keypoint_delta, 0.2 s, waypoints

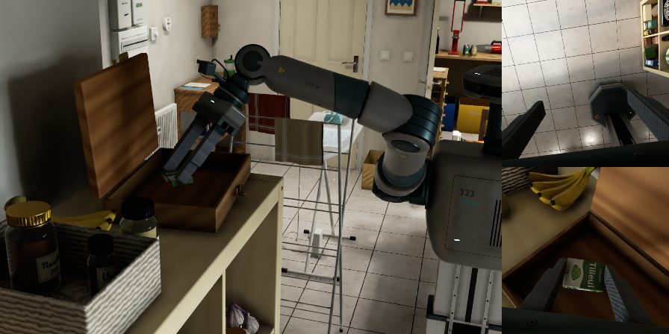R -141 414 1170, -58 76 -29, -45 0 89, 59. L 673 450 899, 0 100 0, -95 0 31, 128. Camera 1973, 0 33 95, 100 -1 0

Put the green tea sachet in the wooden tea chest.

R501517500498500504502500496 L500500501500499499500499499
